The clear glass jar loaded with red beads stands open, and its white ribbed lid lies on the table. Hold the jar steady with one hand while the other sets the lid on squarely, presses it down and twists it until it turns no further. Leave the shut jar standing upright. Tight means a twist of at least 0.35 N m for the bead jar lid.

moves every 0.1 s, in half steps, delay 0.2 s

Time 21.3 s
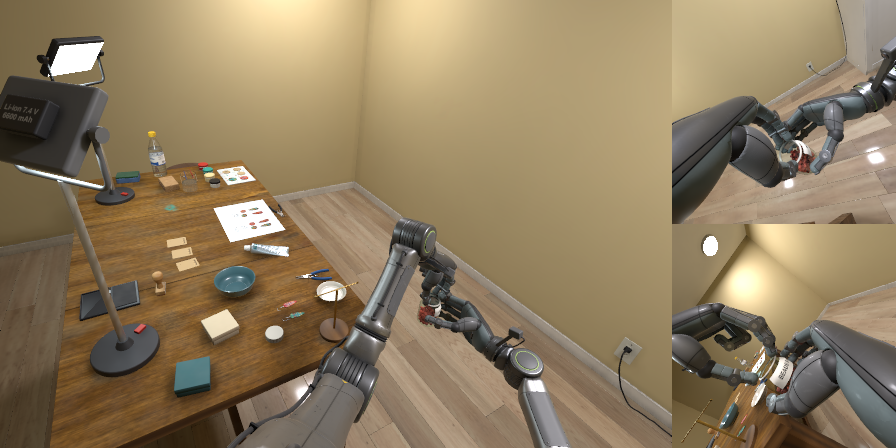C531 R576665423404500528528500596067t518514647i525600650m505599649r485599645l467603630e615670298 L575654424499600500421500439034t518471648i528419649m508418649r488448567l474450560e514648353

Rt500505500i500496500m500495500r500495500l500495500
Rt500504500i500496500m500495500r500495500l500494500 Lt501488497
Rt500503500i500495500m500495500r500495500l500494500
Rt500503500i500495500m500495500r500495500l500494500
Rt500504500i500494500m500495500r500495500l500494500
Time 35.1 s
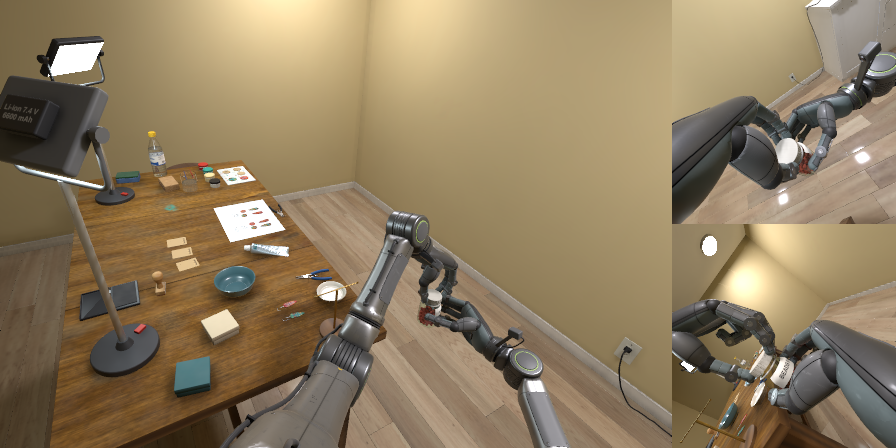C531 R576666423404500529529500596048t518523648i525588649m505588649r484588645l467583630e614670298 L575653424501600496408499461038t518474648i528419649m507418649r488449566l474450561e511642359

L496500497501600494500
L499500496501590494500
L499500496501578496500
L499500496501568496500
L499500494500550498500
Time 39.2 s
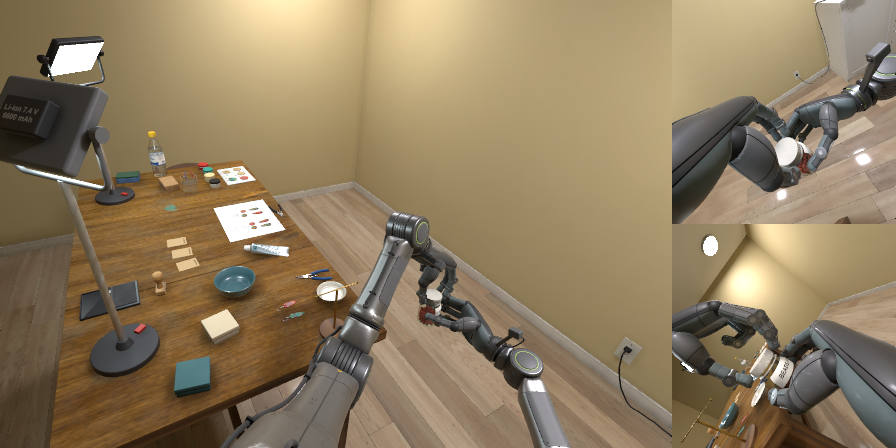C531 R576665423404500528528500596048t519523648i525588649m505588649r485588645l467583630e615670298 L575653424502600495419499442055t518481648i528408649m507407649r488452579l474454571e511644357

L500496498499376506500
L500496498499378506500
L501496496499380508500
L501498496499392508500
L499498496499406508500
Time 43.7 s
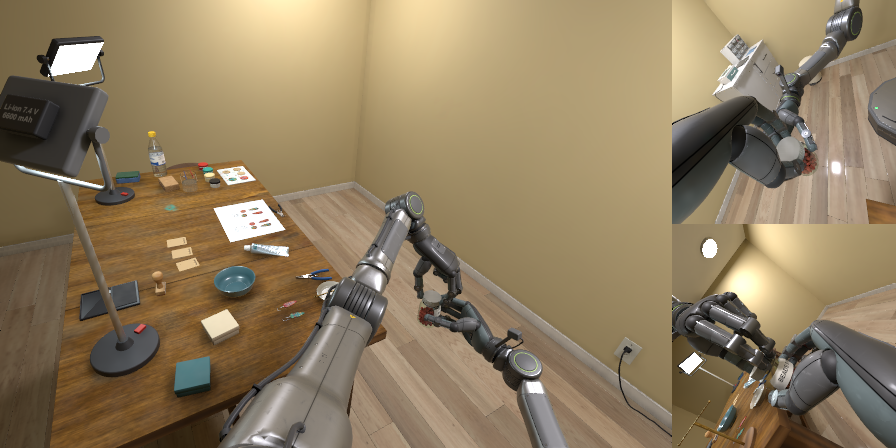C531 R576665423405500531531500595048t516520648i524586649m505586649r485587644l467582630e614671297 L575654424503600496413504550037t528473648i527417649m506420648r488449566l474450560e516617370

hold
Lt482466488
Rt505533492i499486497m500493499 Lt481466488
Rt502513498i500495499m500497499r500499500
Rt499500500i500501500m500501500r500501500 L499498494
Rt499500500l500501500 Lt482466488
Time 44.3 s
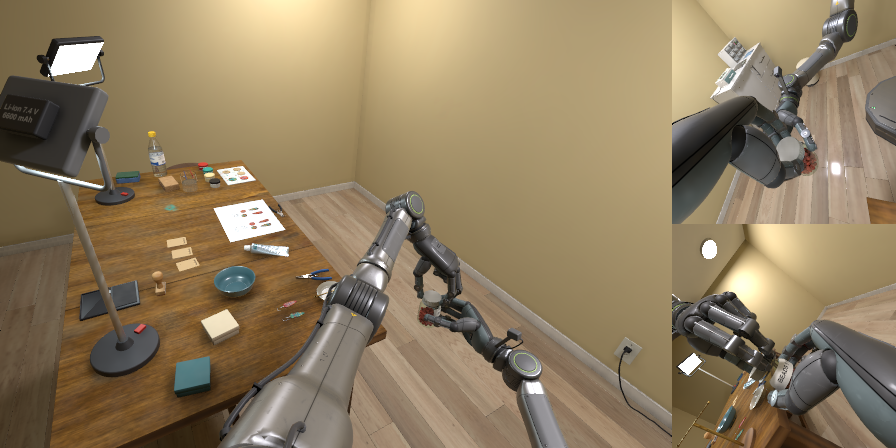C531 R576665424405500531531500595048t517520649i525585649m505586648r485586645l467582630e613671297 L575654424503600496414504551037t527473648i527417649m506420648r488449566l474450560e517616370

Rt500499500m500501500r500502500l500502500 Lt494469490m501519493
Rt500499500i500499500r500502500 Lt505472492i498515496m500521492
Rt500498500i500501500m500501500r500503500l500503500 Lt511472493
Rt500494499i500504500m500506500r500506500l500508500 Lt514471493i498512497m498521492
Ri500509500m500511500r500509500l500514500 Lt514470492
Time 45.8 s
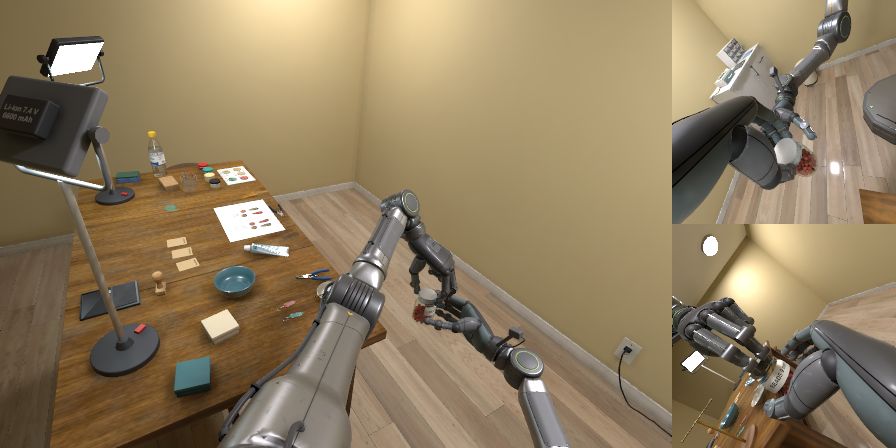C531 R577665423404500528528500596085t518504648i525607649m505607649r485608645l467610629e614670298 L570653425502600496414504551037t515473648i529419649m508417649r488449566l474450560e514616371

L406394539502462502500
L405386532502456502500
L403386522502454502500
L397388509502450502500t506467490
L391394495502450502500
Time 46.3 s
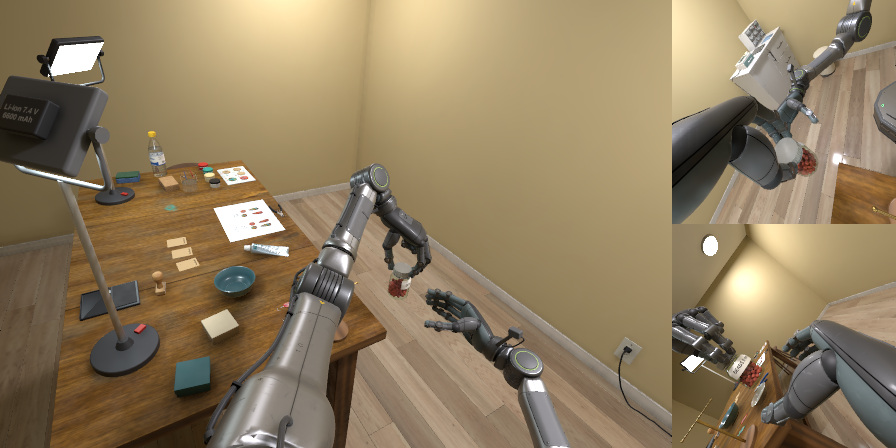C531 R576665423404500528528500596100t518497648i525614649m505615649r485615645l467616626e614670298 L552637434502600498405502531038t517473648i529418649m508417649r488449566l474450560e499612375

L385402482502448502500
L380414467500448502500
L376428454500448502500
L374446442500450502500
L374462430500450500500
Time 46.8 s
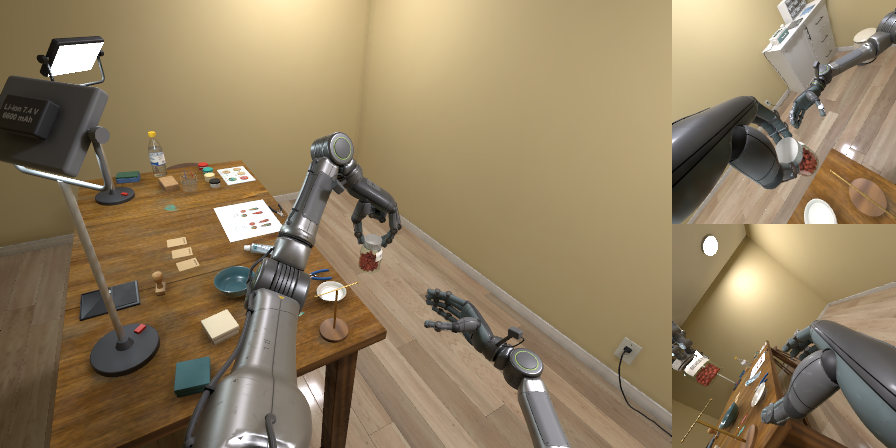C531 R576665423404500528528500596100t518497648i525614649m505615649r485615645l467616626e614670298 L530616434501600500400501496038t520473648i529418649m508417649r488449566l474450560e477612376

L374482421500452500500
L375498413500454500500
L380516410498458500500
L384532407498462500500
L392548406498468502500
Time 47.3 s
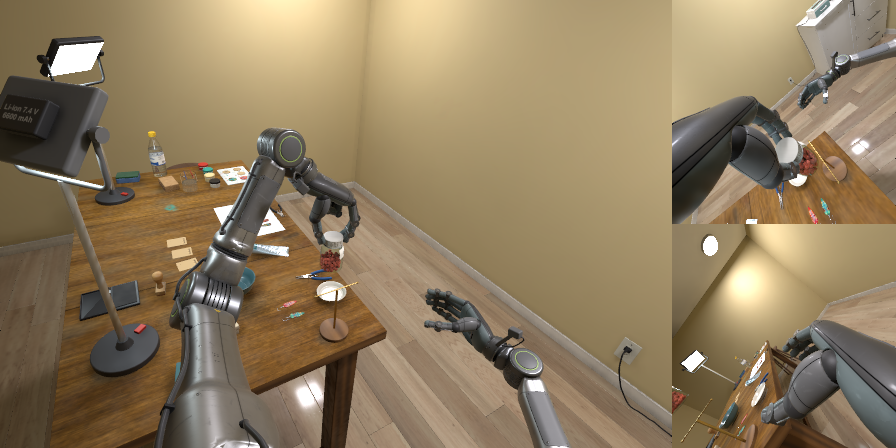C531 R576665423404500528528500596100t518497648i525614649m505615649r485615645l467616626e615670298 L505610421500600501407501462038t520473648i529418649m508417649r488449566l474450560e446615366

L398562407498476502500
L410576411498484500500
L419588417498492500500
L430602425t502466490i496518495
L441614433
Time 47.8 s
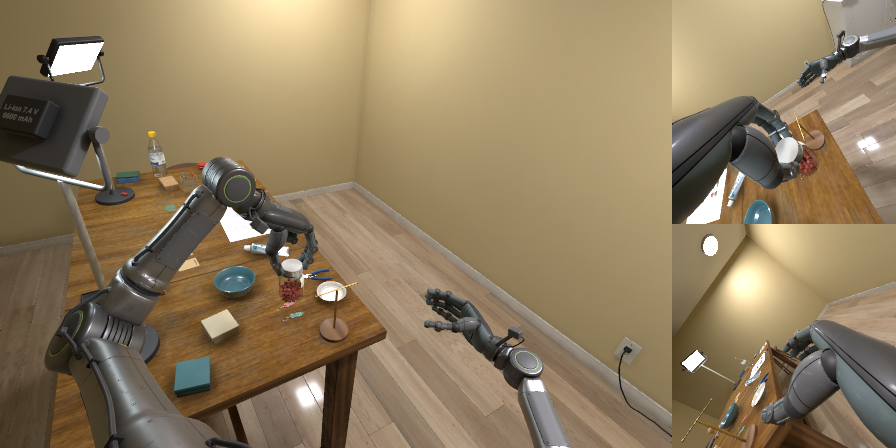C531 R576665423404500528528500596100t518497648i525614649m505615649r485615645l467616626e615670298 L483620404500600501418500443038t520473648i529418649m508417649r488449566l474450560e411613342

L455624445
L466628460
L478620472
L487608483
L494586489
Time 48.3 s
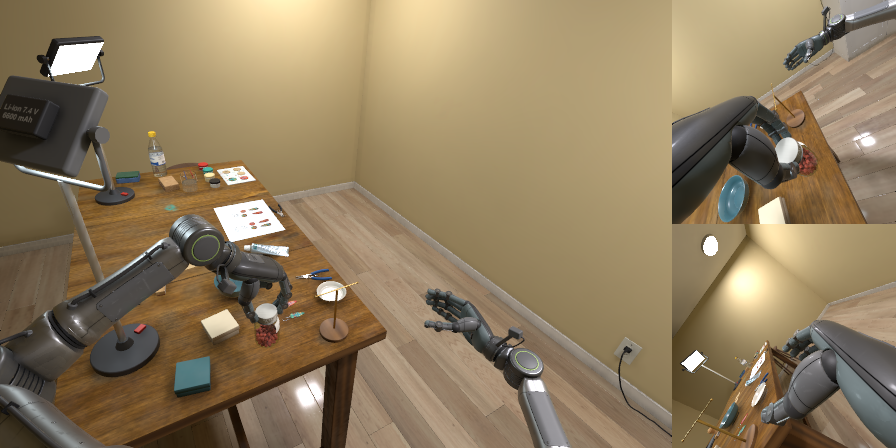C531 R576665423404500528528500596100t518497648i525614649m505615649r485615645l467616626e615670298 L471643392500600500418500442038t519474648i528418649m508418649r488449566l474450560e394612319

L499564494t502470492i498515496m500514495
L501538494t500487498i499506499m500506498
L503518496t500501500i500499500m500500501
Lm500499500
Li500499500
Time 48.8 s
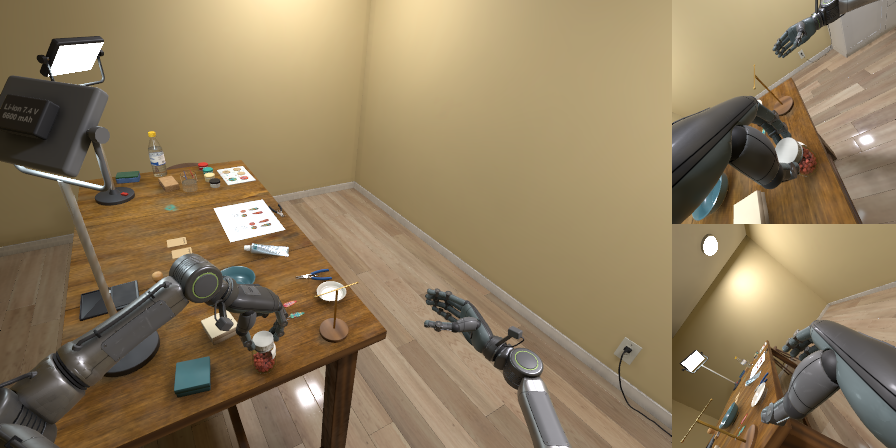C531 R576665423404500528528500596100t518497648i525614649m505615649r485615645l467616626e615670298 L469661390500600500418500442039t519474648i528418649m508417649r488449566l474450560e395625313

L500502498t500499500i500499500m500499500
Lt500501500i500498500m500497500
Lt500504500i500493500m500493500r500501502l500501502
Lt499507499i500492500m500491500r500502505l501502504
Lt499505500m500494500r501504506l501502507
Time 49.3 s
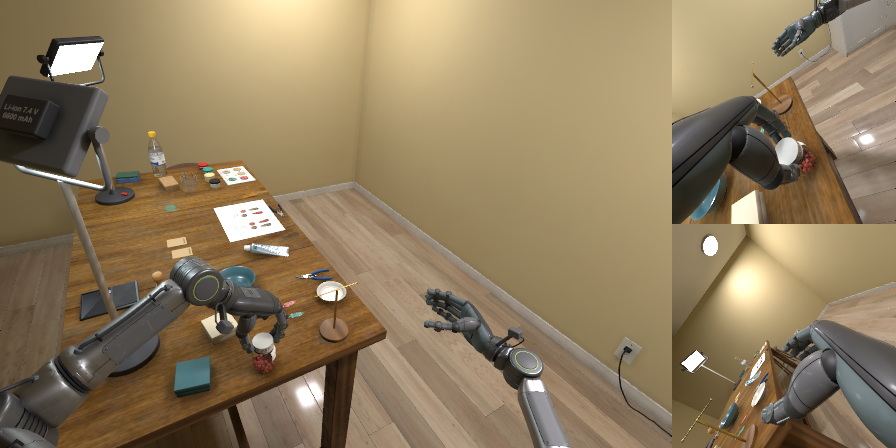C531 R576665423404500528528500596100t518497648i525614649m505615649r485615645l467616626e615670298 L469662390500600500418500442044t519477648i528416649m507416649r488449566l474450560e396626312

Lt499502500r500502507l500501505
Lt499499500r500500505l500501502
L501494496i500499500m500499500r500499504l500500502
L501478496t500503500i500495500m500496500r500500503l501500502
L503454496t500507500i500492500m500492500
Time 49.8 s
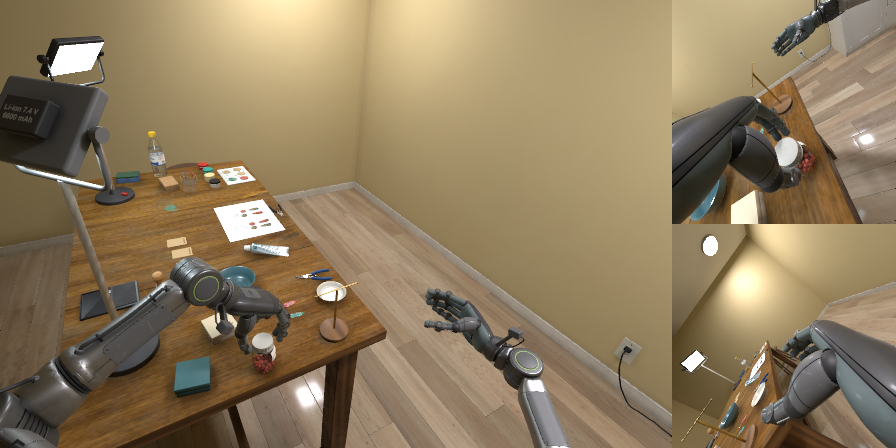C531 R576665423404500528528500596100t518497648i525614649m505615649r485615645l467616626e615670298 L469662390500600500418500442057t518483648i528408649m508407649r488452575l474453567e396626312

L502424498t500510500i500490500m500490500r500500502l501500502
L502400498t500511500i500489500m500489500r500500501
L501394496t500510500i500490500m500490500
L501400496m500494500l500501501
L501428496
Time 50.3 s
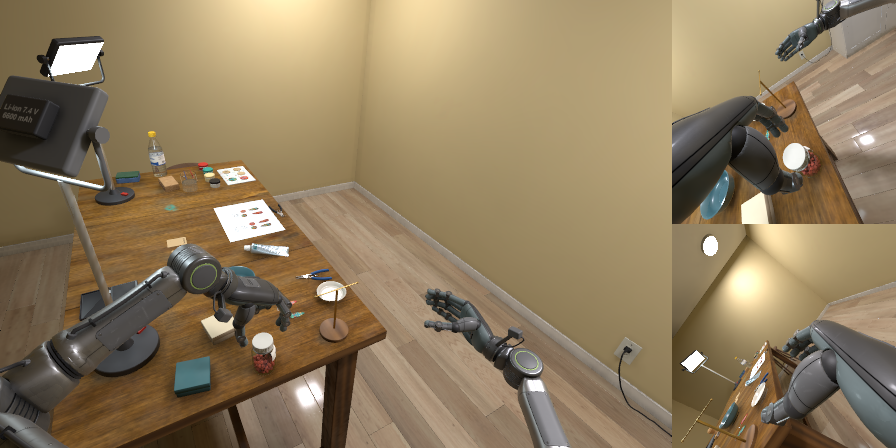C531 R576665423404500528528500596100t518497648i525614649m505615649r485615645l467616626e615670298 L469652390500600500418500442077t518492648i528396649m508396649r488452579l475453570e393617315

hold
L501482496
hold
hold
hold
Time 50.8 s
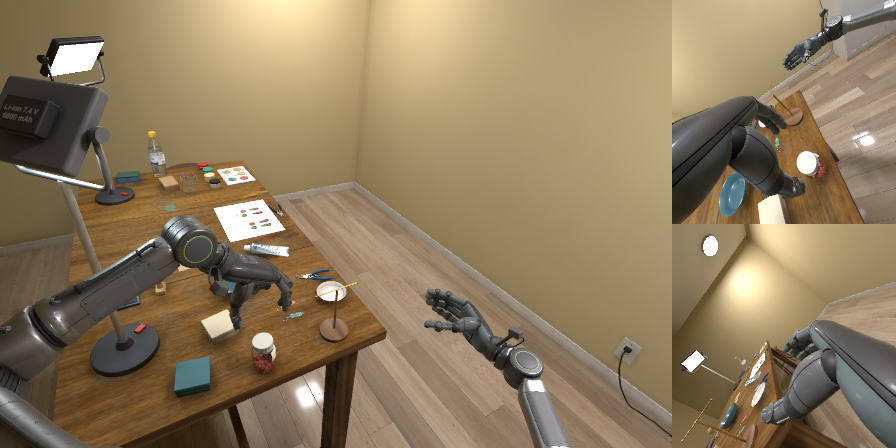C531 R576665423404500528528500596100t518497648i525614649m505615649r485615645l467616626e615670298 L469639390500600500418500442090t518498648i528390649m508391649r488452579l474454571e391605317

hold
hold
L503498496
hold
hold
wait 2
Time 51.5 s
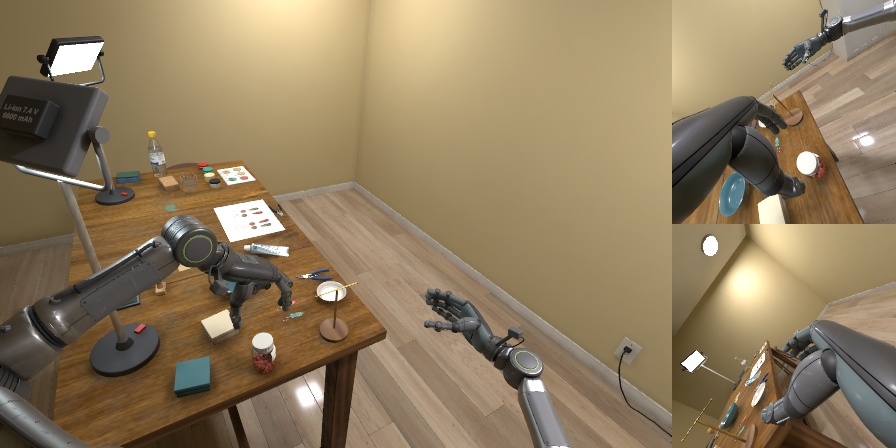C531 R576665423404500528528500596100t518497648i525614649m505615649r485615645l467616626e615670298 L469639390500600500418500442090t518498648i528390649m508391649r488452579l474454571e391605317

hold
hold
hold
hold
hold
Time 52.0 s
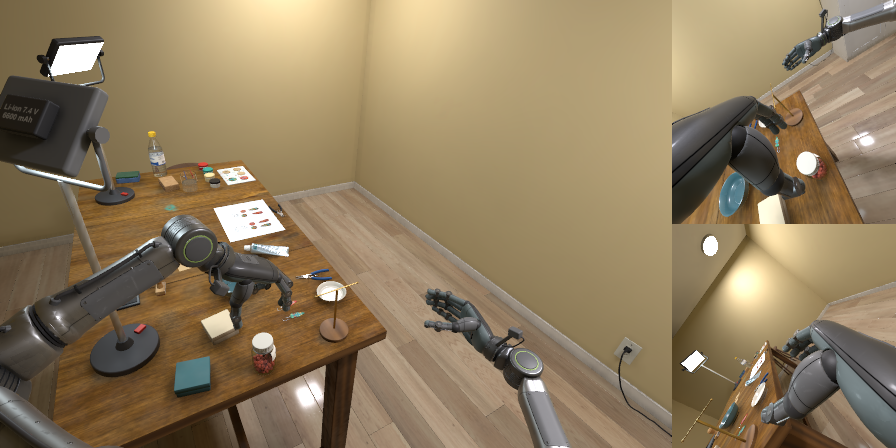C531 R576665423404500528528500596100t518497648i525614649m505615649r485615645l467616626e615670298 L469639390500600500418500442090t518498648i528390649m508391649r488452579l474454571e391605317

hold
hold
hold
hold
hold
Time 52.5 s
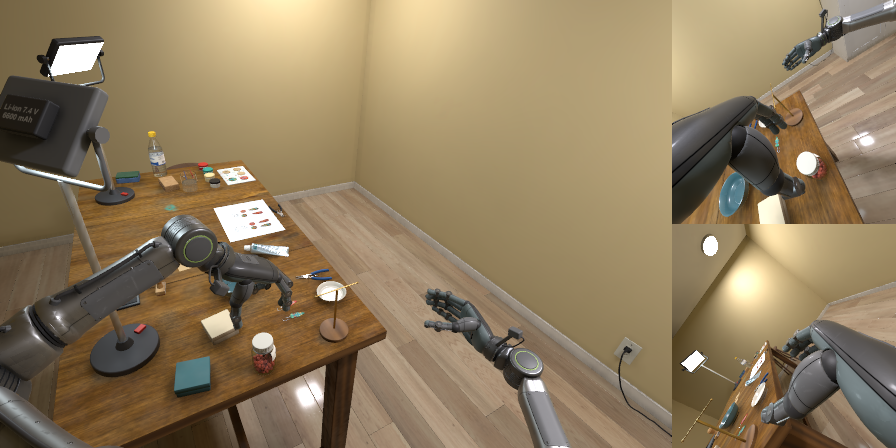C531 R576665423404500528528500596100t518497648i525614649m505615649r485615645l467616626e615670298 L469639390500600500418500442090t518498648i528390649m508391649r488452579l474454571e391605317

done
